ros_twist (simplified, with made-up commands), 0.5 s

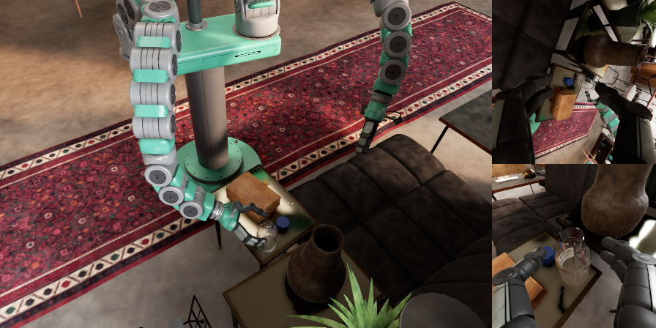R 716 -15 556, 43 80 -42, 88 -47 1, 83, tips 0 -51 145, 12 49 147, -12 49 146. L 659 333 741, 41 -47 -78, 50 -61 62, 64, tips 0 41 145, 12 -40 146, -12 -40 147. Camera 1225 -257 1511, -62 23 -75, 34 94 0

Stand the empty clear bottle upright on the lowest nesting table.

right_twist: {linear: {x: 0.117, y: 0.008, z: 0.180}, angular: {x: -0.41, y: 0.19, z: 0.18}}
right_gripper: {position: 0.084}
right_thumb: {thumb_x: 0.000, thumb_y: 0.000, thumb_z: 0.000}
right_index: {index_x: 0.000, index_y: 0.000, index_z: 0.000}
right_middle: {middle_x: 0.000, middle_y: 0.000, middle_z: 0.000}
left_twist: {linear: {x: 0.000, y: 0.001, z: 0.000}, angular: {x: 0.00, y: 0.00, z: 0.00}}
left_gripper: {position: 0.064}
left_thumb: {thumb_x: 0.000, thumb_y: 0.000, thumb_z: 0.000}
left_index: {index_x: 0.000, index_y: 0.000, index_z: 0.000}
left_middle: {middle_x: 0.000, middle_y: 0.000, middle_z: 0.000}
